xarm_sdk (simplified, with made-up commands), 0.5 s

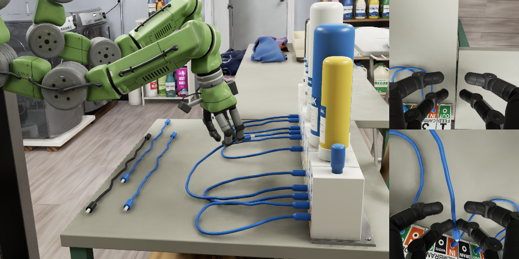R 587 -74 86, 23 14 -96, -52 85 0, 26, tips 18 -21 130, 18 21 130, -18 10 145, -18 -8 144. L 483 398 134, 30 0 -96, 0 100 0, 26, tips 18 21 131, 18 -21 130, -18 -16 146, -18 16 146. Base. Camera 709 -1188 463, -17 94 -29, 98 17 -4
right.set_servo_cartesian([586.8, -74.4, 85.7, -179.9, 15.8, -148.3])
right.set_gripper_position(178)
right.move_thumb(18.4, -21.4, 130.4)
right.move_index(18.4, 21.0, 130.3)
right.move_middle(-18.4, 9.6, 145.0)
right.move_ring(-18.4, -7.7, 144.2)
left.set_servo_cartesian([483.4, 398.5, 134.1, -180.0, 17.2, 179.9])
left.set_gripper_position(177)
left.move_thumb(18.4, 21.0, 130.7)
left.move_index(18.4, -21.2, 130.5)
left.move_middle(-18.4, -16.1, 146.4)
left.move_ring(-18.4, 16.5, 146.3)
base.move(0.0, 0.0, 0.0)

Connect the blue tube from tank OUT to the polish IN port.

right.set_servo_cartesian([649.3, -99.2, 55.8, -179.9, 15.9, -178.9])
right.set_gripper_position(177)
right.move_thumb(18.4, -20.8, 130.6)
right.move_index(18.4, 21.4, 131.1)
right.move_middle(-18.4, -7.1, 137.6)
right.move_ring(-18.4, 11.5, 133.8)
left.set_gripper_position(176)
left.move_thumb(18.4, 21.2, 131.0)
left.move_index(18.4, -20.8, 130.5)
left.move_middle(-18.4, -16.3, 146.1)
left.move_ring(-18.4, 16.8, 146.4)
base.move(0.2, 0.0, 0.0)
